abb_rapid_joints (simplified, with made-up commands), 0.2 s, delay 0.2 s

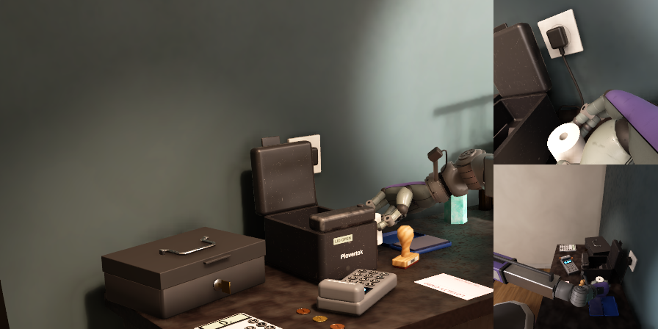R joints 64 86 231 62 -65 -14, 562 -607 67, 61 55 -57, 67 -74 0, 37, tips 15 20 122, 24 72 123, 6 71 123, -8 29 66, -17 31 57. Torso joints 520. Camera 455 1037 492, 21 -96 -18, -98 -21 -5
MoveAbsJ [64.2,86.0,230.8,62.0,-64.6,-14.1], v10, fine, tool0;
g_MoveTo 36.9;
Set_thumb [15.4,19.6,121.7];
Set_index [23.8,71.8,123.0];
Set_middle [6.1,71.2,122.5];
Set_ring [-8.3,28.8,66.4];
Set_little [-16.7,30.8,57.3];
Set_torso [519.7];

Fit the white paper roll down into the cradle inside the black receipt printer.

MoveAbsJ [60.6,94.6,218.7,44.5,-64.2,-8.2], v400, fine, tool0;
g_MoveTo 22.1;
Set_thumb [19.2,54.6,108.6];
Set_index [21.9,53.3,119.1];
Set_middle [5.3,53.7,116.3];
Set_ring [-8.3,28.6,63.1];
Set_little [-16.3,31.1,57.5];
